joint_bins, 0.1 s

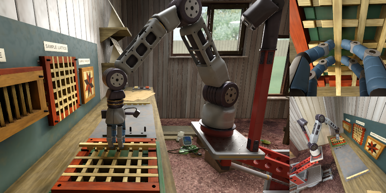R joints -25 30 107 0 43 -64, 770 226 923, 0 0 -100, 2 100 0, 8, tips 19 -12 146, 18 13 146, -18 12 146, -18 -12 146. Torso joints 395. Camera 657 808 1245, 1 -97 -23, -100 -1 0

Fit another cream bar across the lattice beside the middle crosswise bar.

128 129 129 128 126 128 0 128 131 126 128 123 126 128 124 125 128 133 125 128
